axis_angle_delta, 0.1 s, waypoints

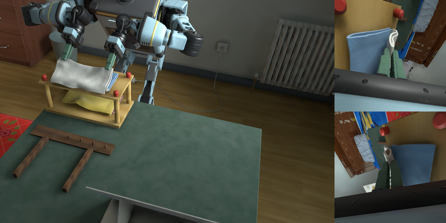R 617 -101 238, 79 -4 -61, -61 0 -79, 5. L 614 98 235, 79 -4 -61, 61 -1 79, 4. Base. Camera 1667 591 981, -75 -16 -65, -26 96 7

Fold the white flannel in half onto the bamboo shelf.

right position: -1.3 0.0 -1.0; rotation: -0.10 -1.00 0.00 2.7; gripper: 0.0
left position: -1.3 0.0 -0.8; rotation: 0.05 0.99 0.14 0.5; gripper: 0.0
base: 0.0 0.0 0.0
